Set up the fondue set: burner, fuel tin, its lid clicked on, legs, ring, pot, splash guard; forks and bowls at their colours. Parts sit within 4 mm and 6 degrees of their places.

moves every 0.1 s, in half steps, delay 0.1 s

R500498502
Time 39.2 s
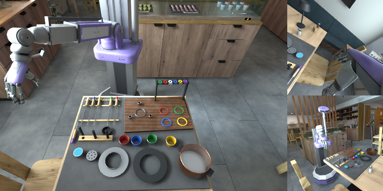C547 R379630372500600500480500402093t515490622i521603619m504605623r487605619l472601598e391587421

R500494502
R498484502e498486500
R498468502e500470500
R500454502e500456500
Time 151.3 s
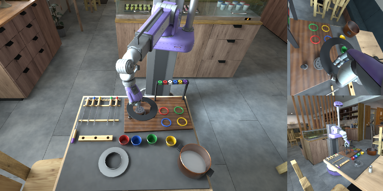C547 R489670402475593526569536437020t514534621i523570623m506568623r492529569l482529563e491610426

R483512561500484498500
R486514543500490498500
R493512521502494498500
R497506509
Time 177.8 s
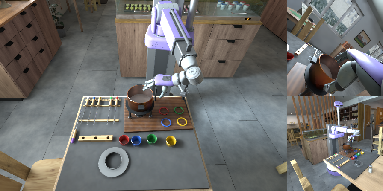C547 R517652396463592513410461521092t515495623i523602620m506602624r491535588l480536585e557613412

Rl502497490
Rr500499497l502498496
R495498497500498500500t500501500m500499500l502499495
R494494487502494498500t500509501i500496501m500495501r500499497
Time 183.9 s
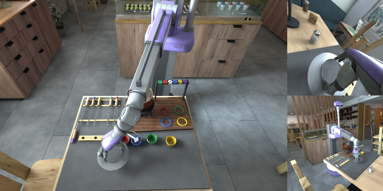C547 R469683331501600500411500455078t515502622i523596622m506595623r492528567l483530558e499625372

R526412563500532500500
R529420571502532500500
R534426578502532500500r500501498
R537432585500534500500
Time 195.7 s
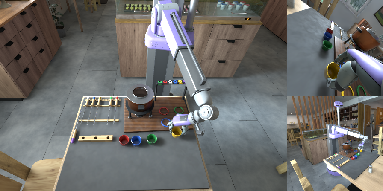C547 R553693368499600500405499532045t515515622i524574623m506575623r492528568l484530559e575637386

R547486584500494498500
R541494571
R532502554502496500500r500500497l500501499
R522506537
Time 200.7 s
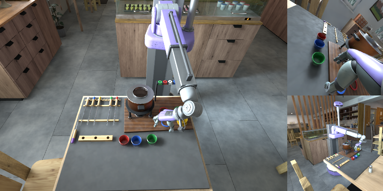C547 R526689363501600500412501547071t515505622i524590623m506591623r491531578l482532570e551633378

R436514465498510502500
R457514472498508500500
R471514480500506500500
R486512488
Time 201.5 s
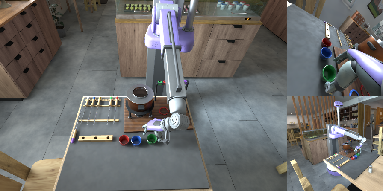C547 R516694355500600500415500552071t515505622i524590623m506591623r491531578l482532570e541638368

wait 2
R498508502498502500500
R498520502
R500526502
R500526502
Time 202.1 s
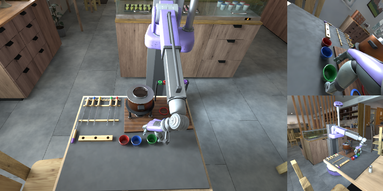C547 R516697355500600500415500553071t515505622i524590623m506591623r491531578l482532570e541641368

R498520500
R498514500
R498508502
hold
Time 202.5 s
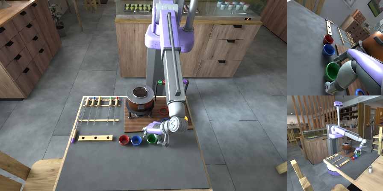C547 R516701355500600500415500553071t515505622i524590623m506591623r491531578l482532570e541644368

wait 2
Rt500504500i500497501m500497500
Rt500506500i500496501m500496500
Rm500495500
Ri500498500m500495500
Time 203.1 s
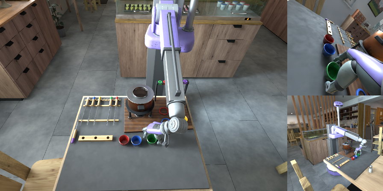C547 R516702355500600500415500553064t515509622i524587623m506588623r491531578l482532570e541644368

Rm500495500
Rt500501500i500498500m500495500
Rt500502500i500497500m500495500
Rt500503500i500497500m500494500
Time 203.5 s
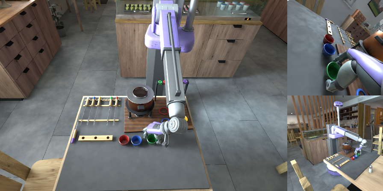C547 R516702355500600500415500553057t515511622i524585623m506582623r491531578l482532570e541644368

Rt500503500i500497500m500494500
Rt500503500i500497500m500494500
Rt500500499i500497500m500499500
Rt500498500
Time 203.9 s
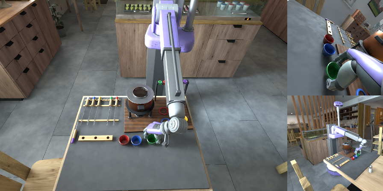C547 R516701355500600500415500553051t515513622i524581623m506576624r491531578l482532570e541644368

Ri500498500m500500499
Ri500497500
hold
Ri500497500
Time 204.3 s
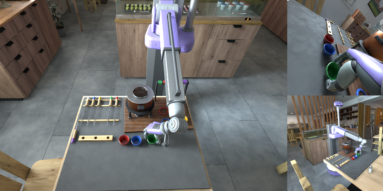C547 R516702355500600500415500553051t515511622i524578623m506577623r491531578l482532570e541644368

Ri500494500
Ri500493500
Ri500493500
Rt500507499i500497500m500498500
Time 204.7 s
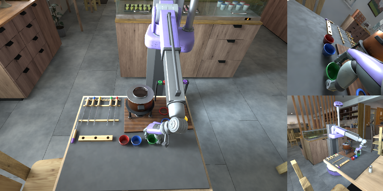C547 R516701355500600500415500553049t515510623i524573623m506576623r491531578l482532570e541644368

Rt501515498i499494499m500494499r500499496l501500497
Rt501522496i499491498m500491498l502499496
R500494502i498488498r500499496
R500488502t501521496i498486498m500490498r500499496l502500496
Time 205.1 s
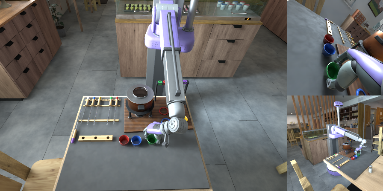C547 R516701355500600500415500553045t515514622i524573623m506575623r492530575l483531567e541644368

R505480509r500499496l502500496
R515472520t502521496r500499496l501499496
R532466540500498500500r500499496l501499496
R550464563500496500500t502518496i499488498m500493498r500499496l500499496
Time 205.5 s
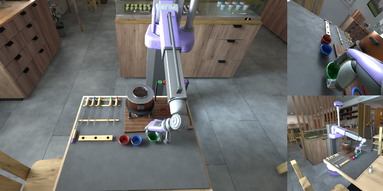C547 R519697359500600500415500553044t515514622i524573623m506574623r492529571l484530561e544640372

R560464580500496500500t502516497i499489498m500494498r500499496
R563466586500496500500r500499496l500500498
R565470585500494500500t501518496i498488498m500493498r500500496l500501499
R565474583t501520496i498487498m500492498l500501499
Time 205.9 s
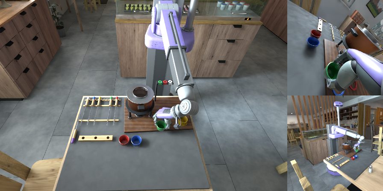C547 R532690376500600499413500550045t515514622i524573623m506574623r492528567l483530558e556633390

R567478583502496498500t501521496m500491498r500500497
R571480580502496498500r500500497
R576486578502494498500
R580494573500494500500
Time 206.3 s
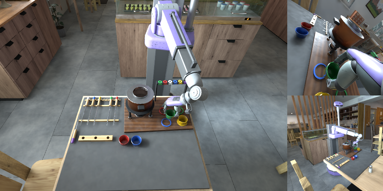C547 R547686392500600499411501547044t515514622i524573623m506574623r492528564l483531557e568629407

R572506564
R561522556502498498500
R543530542502498498500
R525532533
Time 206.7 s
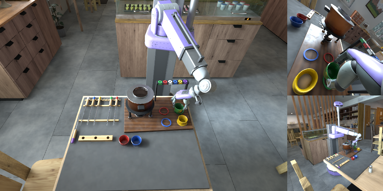C547 R560690404500600499410500544044t515514622i524573623m506574623r492528564l483531557e578632418

R511524521
R504514512
R501506506
hold
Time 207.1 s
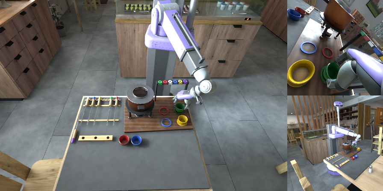C547 R562694407500600499410501544044t515514622i524573623m506574623r492528564l483531557e580635421

hold
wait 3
R496502503
R494508503502502500500
R496512503
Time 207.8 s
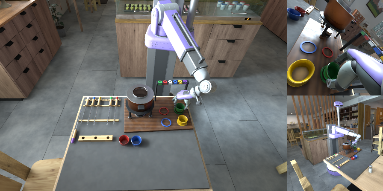C547 R562694407500600499410501544044t515514622i524573623m506574623r492528564l483531557e579636421

R498512500
R498508502
R498506502
hold
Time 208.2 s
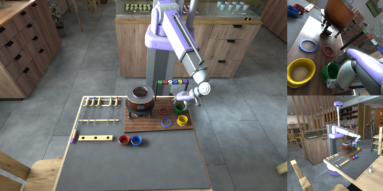C547 R561697407500600500411500545044t515514622i524573623m506574623r492528564l483531557e579638420

R498502500
hold
hold
Rt502521496r500501498
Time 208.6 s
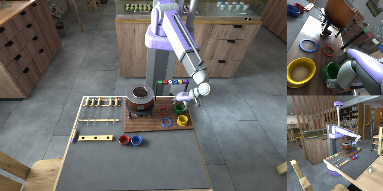C547 R561697407500600500411500545044t515514622i524573623m506574623r492528564l483531557e579638420

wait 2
Rt501511498i499493499m500496499r499500500
Rt499500500i500499500m500501500r500499500
Rt500499500i500501500
Rt500499500
Rt500499500i500501500m500501500
Rt500499500
Rt500495500i500505500m500505500r500500501
Rt500493499i499510499m500509500r499501505l500500502
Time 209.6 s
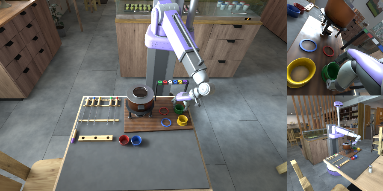C547 R561697407500600500411500545051t515510623i524576623m506577623r493528564l483531557e579638420

Rt500495499i500511499m500510500r499501506l500500509
Rt500499500i500507500m500506500r499502510l500500506
Rt500502500l500501509
Rt500503500r500502505
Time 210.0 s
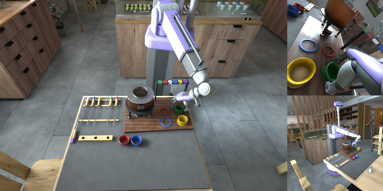C547 R561697407500600500411500545065t515506622i524587623m506586623r492530574l483531565e579638420

Rr500501503l500502506
Rr500501502l500501502
Rl500501502
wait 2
R498484502t500496500i500503499m500504500l500500501
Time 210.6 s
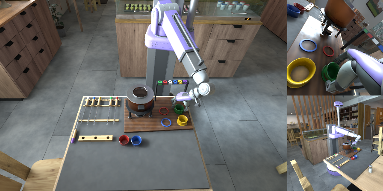C547 R561697407500600500411500545063t515509622i524587623m506586623r492531578l482532570e579638420

R498470498
R489462483500502498500
R476460463500504500500
R457468440500510500500m500501500
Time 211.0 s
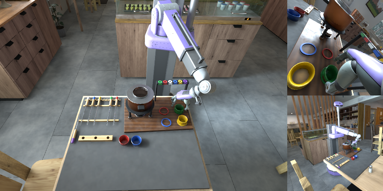C547 R559691404501600500411501546070t515505622i524590623m506590623r492531578l482532570e577633417

R442478422498514500500
R430488413498516500500
R423490414500516500500
R417494421500516500500
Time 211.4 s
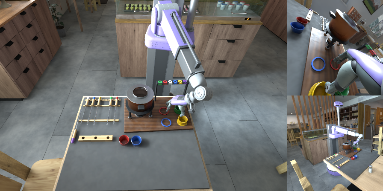C547 R546687387501600500417501555070t515505622i524590623m506590623r492531578l482532570e566631398

R414496426498516502500
R413500430498516502500
R407502433498516500500
R404504439498516500500
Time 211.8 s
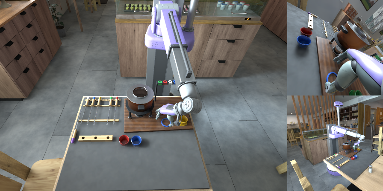C547 R528687371501600500424501565070t515505622i524590623m506590623r492531578l482532570e550631381

R403504444498516502500
R399508446498516502500
R400512452500516500500
R409514461500514500500
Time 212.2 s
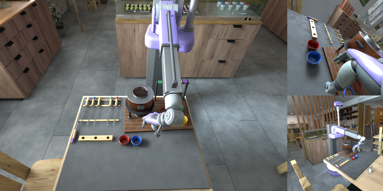C547 R508689360501600500432500573070t515505622i524590623m506590623r492531578l482532570e531633366

R425514469498512502500
R444514478498510502500
R463514483
R480512491500504500500
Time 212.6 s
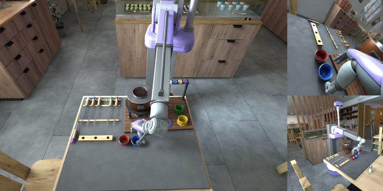C547 R496693354500600500437500578070t515505622i524590623m506590623r492531578l482532570e519637359

R491506497
R498502500
hold
hold
